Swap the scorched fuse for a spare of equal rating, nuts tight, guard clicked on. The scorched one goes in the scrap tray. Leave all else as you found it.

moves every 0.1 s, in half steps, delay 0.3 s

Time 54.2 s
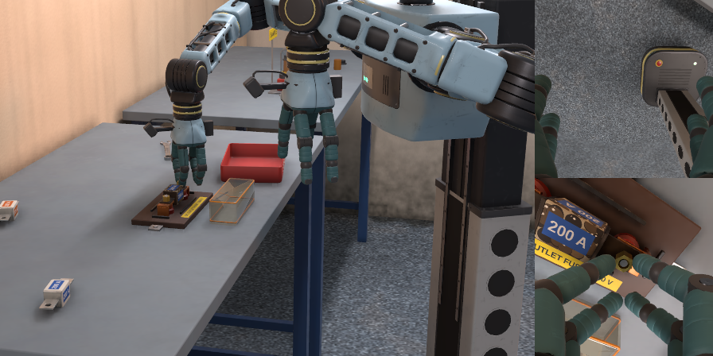C518 R462640696500600500472500596012t518486630i519515630m481508629r481491629e496556759 L517590558500600500476500597112t519566631i519434631m481434631r481566631e586560537

Rt500497501i500498501m500502502r500499502
R501500503500498500500
R501500503500492500500i500497501
R500500504500480500500i500498500r500499500
R498500508500454500500t500502500i500496498m500495498r500505498
R496500512500424500500t500504499i500494497m500492497r500507497e503500504
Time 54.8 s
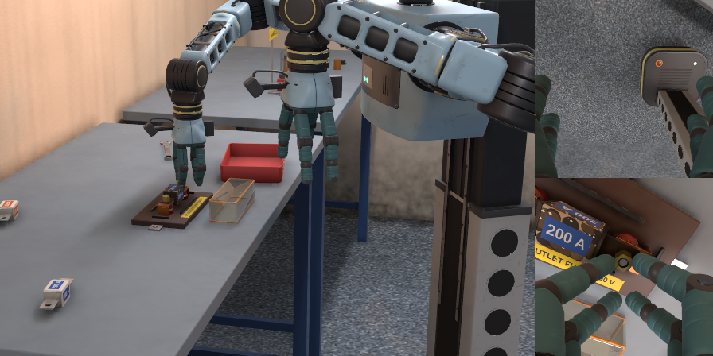C518 R462640696500600500475500597012t518485630i519514631m481510631r481490631e496556759 L517590558500600500476500597112t519566631i519434631m481434631r481566631e586560537

R492500516500390500500m500493497e503500504
R487498516500364500500i500493497m500494497r500506497e503498504
R482498513500350500500t500504499i500491497m500493497r500507497
R479498510500342500500t500506498i500490496m500492496r500508496
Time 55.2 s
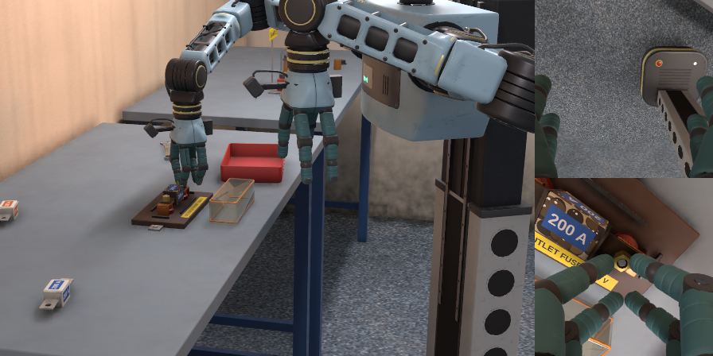C518 R461640697500600500455500589010t518485630i519512630m481507630r481493630e496557759 L517590558500600500476500597112t519566631i519434631m481434631r481566631e586560537

R477498506500340500500i500488495m500490495r500510495e495502493
R478498500500340500500t500507497i500487494m500489495r500511495e492502489
R478498495500340500500t500507497i500486494m500488494r500512494e488500483
R482498491500348500500t500508497e488500483
